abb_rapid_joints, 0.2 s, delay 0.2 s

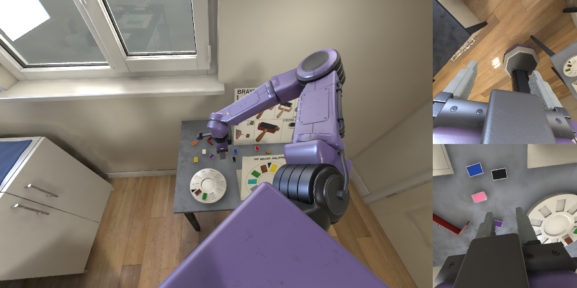R joints 126 60 20 116 73 63 -28, 399 -349 84, -5 -7 -100, -83 56 1, 39. L joints 170 -4 -13 99 31 -85 10, 468 310 437, 0 0 -100, 0 -100 0, 94. Torso joints 788. Base. Head -42 54. Camera 104 -49 735, 44 -39 -81, -67 -74 0
T_ROB_R: MoveAbsJ [126.1,59.7,19.6,115.9,73.1,62.6,-27.6], vmax, fine, tool0;
T_ROB_R: g_MoveTo 39.1;
T_ROB_L: MoveAbsJ [169.6,-3.9,-13.1,99.3,31.1,-85.0,10.3], vmax, fine, tool0;
T_ROB_L: g_MoveTo 94.0;
Set_torso [788.4];
Set_base [0.0,0.0,0.0];
Set_head [-41.9,54.0];

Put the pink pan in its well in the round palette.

T_ROB_R: MoveAbsJ [119.0,63.8,20.7,104.6,79.0,53.6,-43.8], vmax, fine, tool0;
T_ROB_L: MoveAbsJ [169.6,-3.9,-13.1,99.3,31.0,-84.9,10.2], vmax, fine, tool0;
Set_head [-41.8,54.0];
